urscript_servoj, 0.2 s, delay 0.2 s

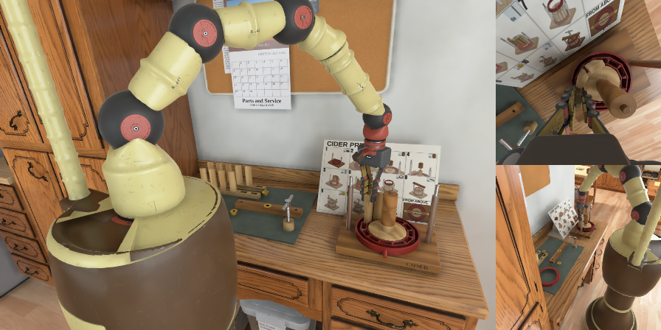R joints 32 47 29 63 1 41 -11, 626 -365 160, 0 1 -100, -37 -93 -1, 11. Torso joints 415. Base. Camera -343 -541 699, 76 52 -39, 53 -84 -9
servoj([0.5550, 0.8126, 0.5065, 1.1053, 0.0143, 0.7135, -0.1864])
rq_move(234)
set_torso([0.415])
set_base([0.000, 0.000, 0.0000])

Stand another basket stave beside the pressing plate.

servoj([0.5556, 0.8326, 0.5078, 1.0935, 0.0177, 0.7044, -0.1901])
rq_move(241)
set_base([0.000, 0.000, 0.0002])
